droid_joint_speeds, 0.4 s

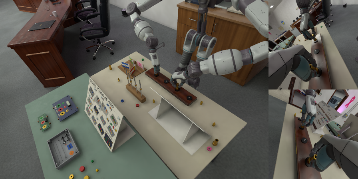R joints 65 44 -95 117 36 -45 34, 483 -9 84, 0 -1 -100, 59 81 -1, 8, tips 19 40 153, 33 68 154, 8 69 153. L joints 60 68 -87 112 84 -32 -35, 478 239 81, 2 0 -100, -34 94 0, 8, tips 21 -41 153, 33 -70 154, 8 -71 153. Torso joints 566. Base. Camera 1161 815 1017, -31 -61 -73, -80 58 -14

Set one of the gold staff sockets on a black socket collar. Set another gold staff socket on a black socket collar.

[-0.44, -0.15, 0.37, 0.15, -0.75, -0.94, 1.18, 1.00, 0.000, 0.000, 0.000, 0.000, 0.000, 0.000, 0.000, 0.000, 0.000, 0.08, -0.23, 0.09, -0.32, 0.76, -0.81, -1.64, 1.00, 0.000, 0.000, 0.000, 0.000, 0.000, 0.000, 0.000, 0.000, 0.000, -0.001, 0.000, 0.000, 0.000]
